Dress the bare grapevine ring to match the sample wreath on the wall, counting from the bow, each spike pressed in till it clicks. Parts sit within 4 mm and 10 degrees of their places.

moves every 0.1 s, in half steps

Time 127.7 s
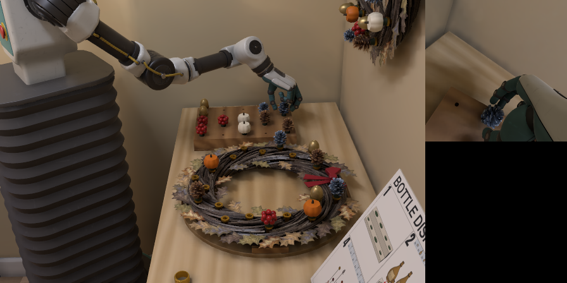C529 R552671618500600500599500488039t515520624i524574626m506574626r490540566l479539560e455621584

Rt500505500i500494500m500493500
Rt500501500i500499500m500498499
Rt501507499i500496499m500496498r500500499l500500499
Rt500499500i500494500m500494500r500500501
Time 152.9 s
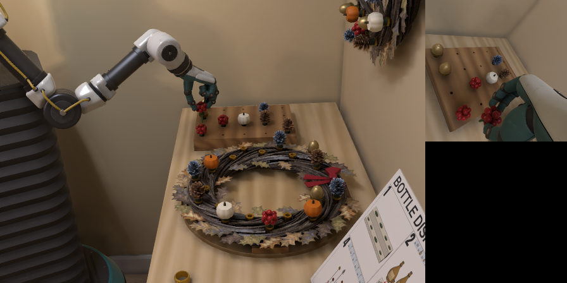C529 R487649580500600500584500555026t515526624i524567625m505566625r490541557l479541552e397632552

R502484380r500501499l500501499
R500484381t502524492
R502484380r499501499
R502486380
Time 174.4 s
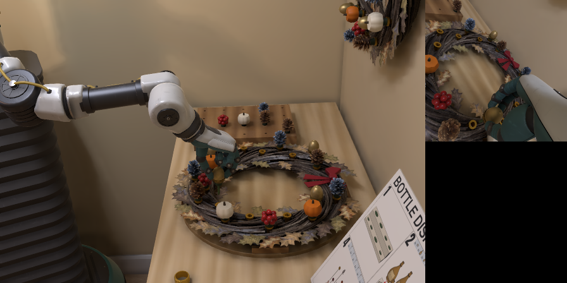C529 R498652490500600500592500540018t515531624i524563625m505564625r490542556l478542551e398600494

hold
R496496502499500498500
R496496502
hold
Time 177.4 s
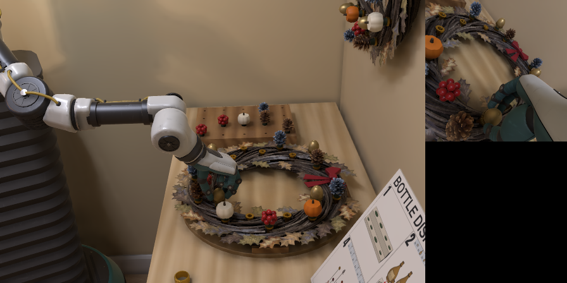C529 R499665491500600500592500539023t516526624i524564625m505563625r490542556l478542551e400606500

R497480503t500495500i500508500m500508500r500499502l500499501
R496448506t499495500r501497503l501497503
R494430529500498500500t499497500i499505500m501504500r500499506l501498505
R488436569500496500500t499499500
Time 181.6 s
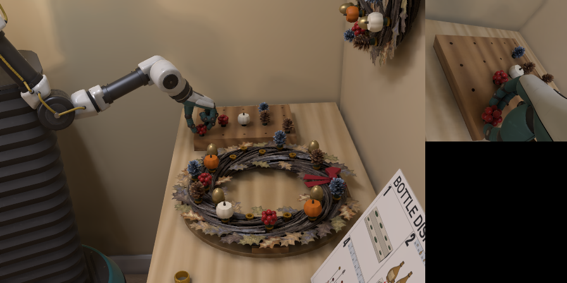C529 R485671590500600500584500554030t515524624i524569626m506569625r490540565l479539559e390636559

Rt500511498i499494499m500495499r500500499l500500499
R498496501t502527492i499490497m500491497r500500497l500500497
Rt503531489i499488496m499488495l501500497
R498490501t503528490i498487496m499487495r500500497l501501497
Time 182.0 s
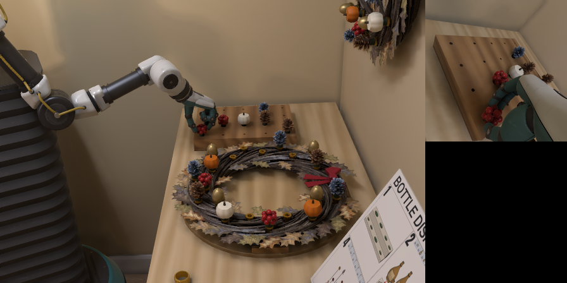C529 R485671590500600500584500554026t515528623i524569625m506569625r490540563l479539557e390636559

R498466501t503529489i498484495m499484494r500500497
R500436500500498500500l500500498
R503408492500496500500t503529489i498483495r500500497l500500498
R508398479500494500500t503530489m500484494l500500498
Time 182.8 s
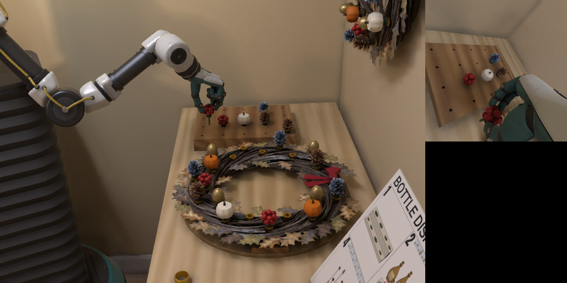C529 R493649575500600500580500560026t516528624i524568625m505569625r490541557l478541552e401629547

R550496398500490500500r499501498l500501499
R548500398500492500500
R549502400500492500500
R544506405500492500500
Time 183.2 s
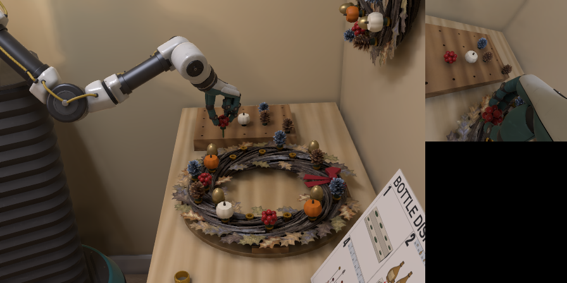C529 R503650556499600500576501565026t516528624i524568625m505569625r490542556l478542551e408621534

R536512421499490498500
R526514442501492497500
R513512470499494498500
R503502488
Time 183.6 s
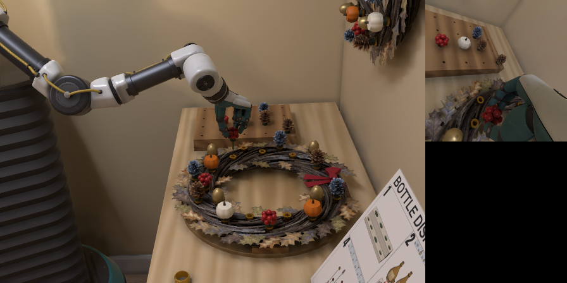C529 R508653546500600500573500568026t516528624i524568625m505569625r490542556l478542551e413614529

hold
hold
hold
R496512502
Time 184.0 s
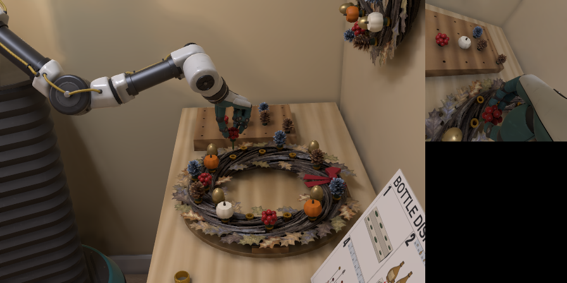C529 R508653546500600500573500568026t516528624i524568625m505569625r490542556l478542551e413614529

R496526502
R495538503
R496538502
R496540502
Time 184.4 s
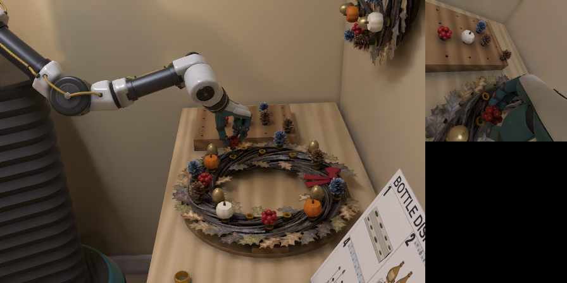C529 R508661546500600500573500568026t516528624i524568625m505569625r490542556l478542551e413615531

R496538502
R496534502
R496530502
R496524502
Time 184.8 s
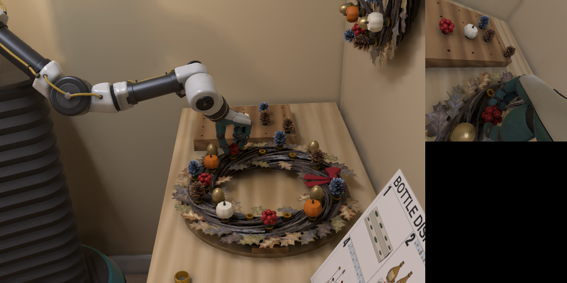C529 R508666546501600500573500568026t516527624i524568625m505568625r490542556l478542551e413616532

R496528502t501532487r500501500
hold
Rt503533487m500485494
R498514501
R498502501
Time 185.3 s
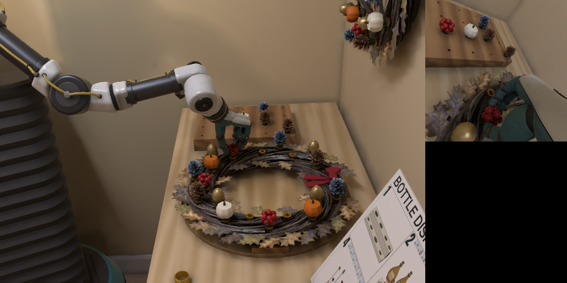C529 R508666546501600500573499568025t516527624i524567625m505567624r490543556l478542551e413616532

R498494501
R499490503
hold
hold
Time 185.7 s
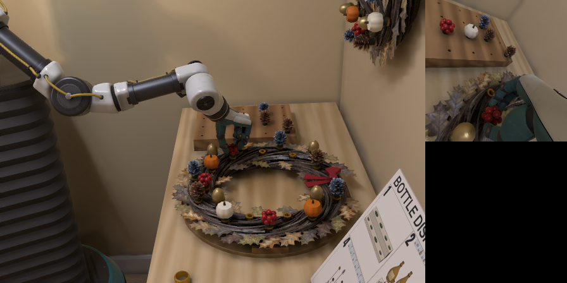C529 R508665546500600500573500569026t516527624i524567625m505568624r490543556l478542551e413616532

Rt502526491i498488496m501489496
R499496503t500509498i499496499m500496499
Rt500499500i500501500m500501500
R496492502t500497500i500503500m499503500
R497468503t500496500i500505500m500505500
R496442511t499495500i500506500m500506500r500499502l501498502
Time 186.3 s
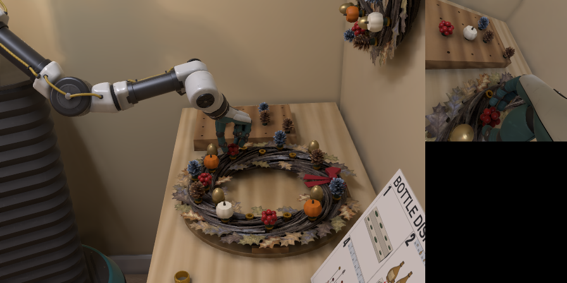C529 R508663546500600500573500568034t516522624i524571625m505572625r490543556l478542551e412616532

R493440543i500503500m501503500r500498506l500499503
R489458580t499498500r500499504l501498506
R487482610r500499503
R487490619r500500502l500499502
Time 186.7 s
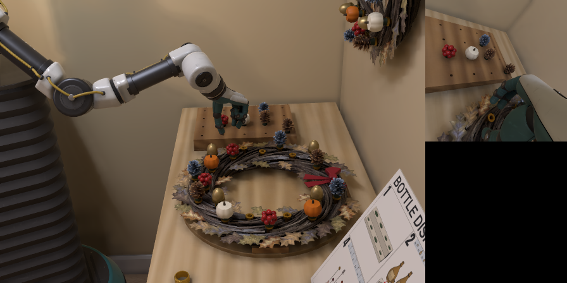C529 R507656561500600500573500568039t515520624i524574625m506574625r490541561l479539557e412618537

R487496619t500501500l500500502
R487498619r500500502
R488498616r500500502
R488500616r500500502l501500502
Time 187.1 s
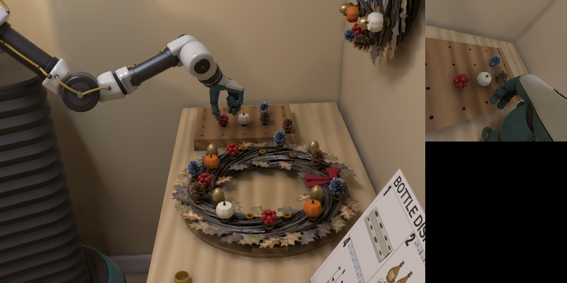C529 R504656583500600500573500568038t515520624i524574625m506574625r490541564l478539558e411621553

R486500612r500500502
R488502607r500500502
R488510589
R492514568
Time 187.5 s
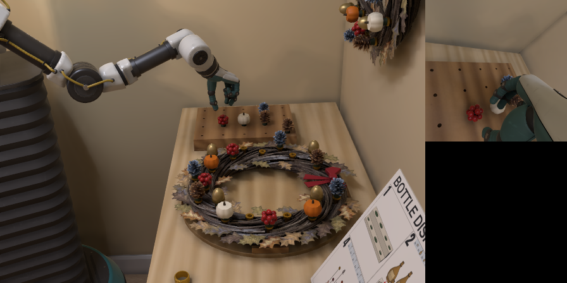C529 R503658602500600500573500568038t515520624i524574625m506574625r490541566l479539560e410621568

R494512538
hold
hold
hold
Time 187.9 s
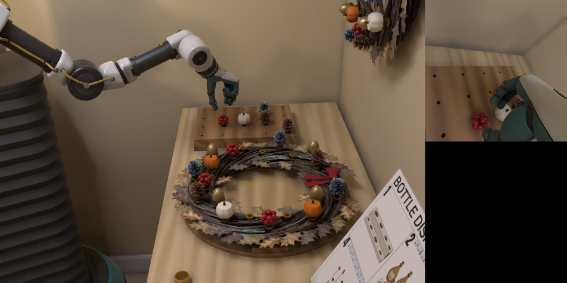C529 R502659605500600500573500568038t515520624i524574625m506574625r490541566l479539560e409621571

hold
R498516501
R498536501
R497550499
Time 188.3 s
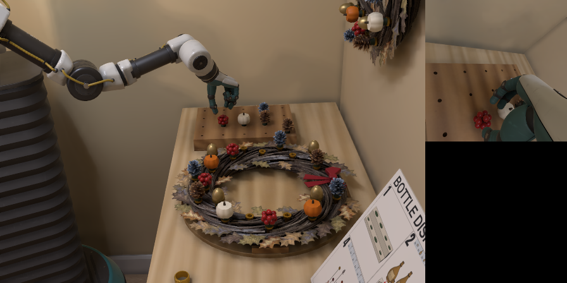C529 R502664605500600500573500568038t515520624i524574625m506574625r490541566l479539560e409621571

R497546499
R497536499
R496526502
R496512502
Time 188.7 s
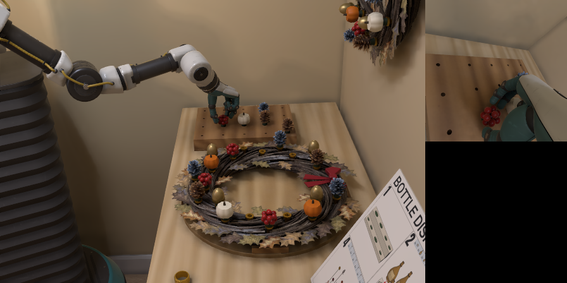C529 R502671605500600500573500568038t515520624i524574625m506574625r490541566l479539560e408621571

hold
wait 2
R498496501t500510500i500489500m500489500
Rt500508499i499497500m500497500l500500499
Rt500503500i500497500m500497500l500499500
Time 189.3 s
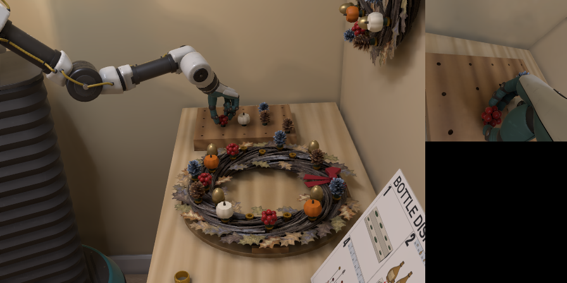C529 R502671605500600500573500568029t515525625i524568625m506569625r490541566l479539560e408621571

Rt500506499i499497499m500497499
Rt501518495i499488497m500489496r500500498l500500498
Rt503531489i498483495m500484494r500500497l501500497
R498482501t503534487i498483495m500483494
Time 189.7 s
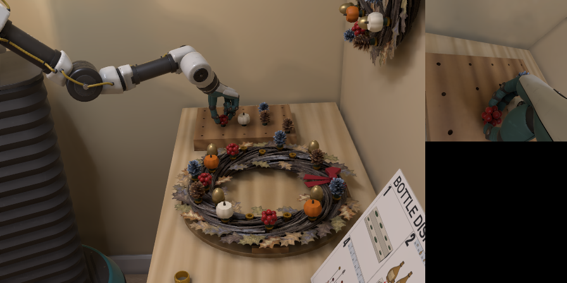C529 R502671605500600500573500568026t515526624i524567625m506568625r490541564l479539558e408621571

R498456501i497483495r500500497l501501497
R498426496r500500497
R496408486m499483493l501500498
R495408465r500500497l500500498
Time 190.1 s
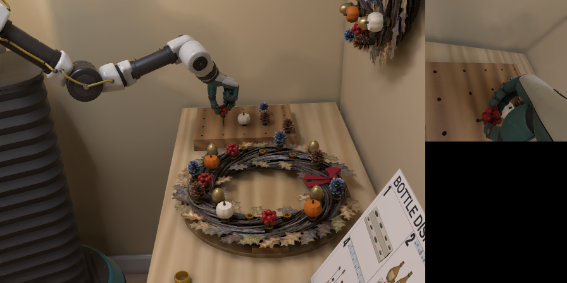C529 R502661604500600500573500568026t515527624i524567625m506568625r490541561l479540555e409621570

R496420438
R496438416r500501497l500500498
R495454403
R493462400r500501498l500501498
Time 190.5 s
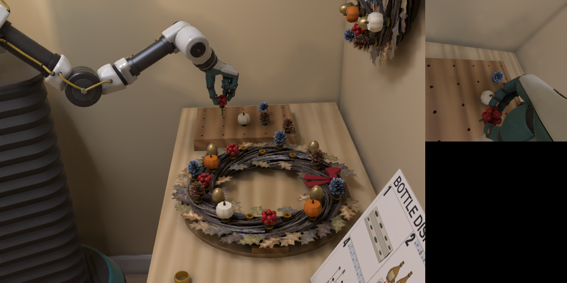C529 R502648590500600500573500568026t515527624i524567625m505567625r490541558l479539553e410622560

R494468401
R495472412
R495478427r500501499l500501499
R495484452
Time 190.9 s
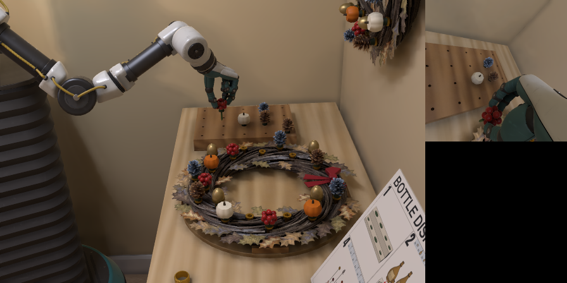C529 R501644573500600500573500568026t515527624i524567625m505567625r490542557l478541551e411621545

hold
hold
R496496502
hold
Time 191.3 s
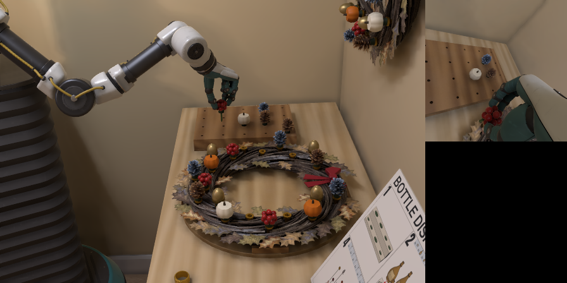C529 R501643570500600500573500568026t515527624i524567625m505567625r490542556l478541551e411620542

hold
B503494501
B507483504
B513470507
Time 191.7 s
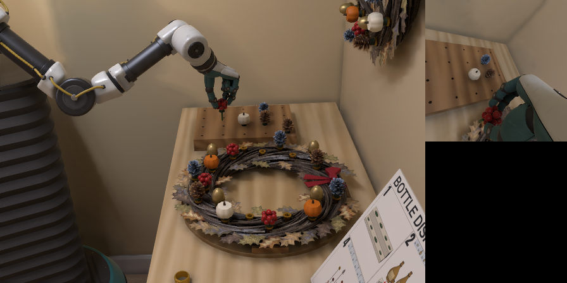C529 R503642569500600499573500569026t515527624i524567625m505567625r490542556l478541551e414620540

B518459509
B523450511
B525444512
B527440513
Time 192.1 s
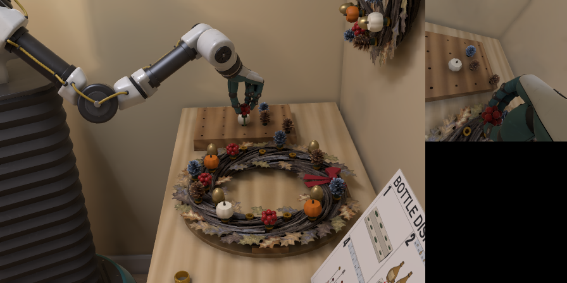C529 R520643559500600500571500571026t515527624i524567625m505567625r490542556l478541551e431620528

B527440513
B525444513
B523448512
B519456510
